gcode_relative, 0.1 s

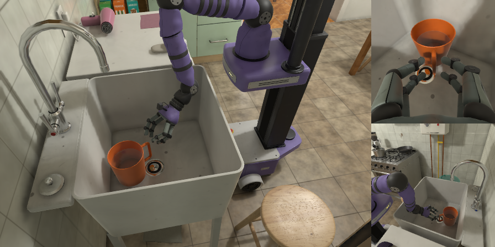R 539 249 143, 69 42 -59, 52 -86 0, 32, tips 19 -24 147, 18 24 147, -18 24 147, -18 -24 146. Camera 510 944 923, -11 -69 -72, -98 18 -2

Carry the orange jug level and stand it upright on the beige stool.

G91 G1 X3.0 Y1.7 Z-8.0 A0.0 B0.0 C0.2 S29.8
